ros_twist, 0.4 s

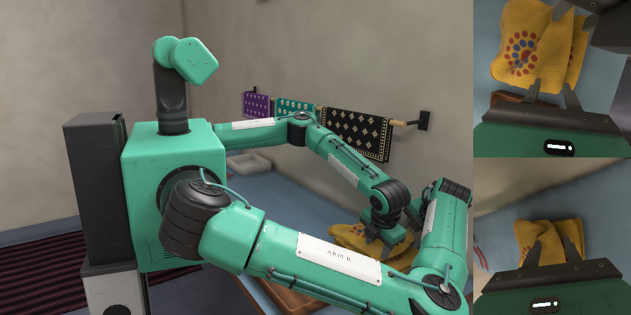R 711 -71 117, 6 50 -86, 22 -85 -48, 46. L 590 -84 108, 19 33 -93, 24 -93 -28, 47. Base. Camera 45 -747 637, 20 93 -31, 98 -22 -3

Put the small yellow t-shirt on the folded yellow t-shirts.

right_twist: {linear: {x: -0.003, y: 0.010, z: -0.050}, angular: {x: 0.00, y: 0.00, z: 0.00}}
right_gripper: {position: 0.046}
left_twist: {linear: {x: -0.001, y: 0.001, z: -0.054}, angular: {x: 0.00, y: 0.00, z: 0.00}}
left_gripper: {position: 0.047}
cmd_vel: {linear: {x: 0.000, y: 0.000}, angular: {z: 0.000}}
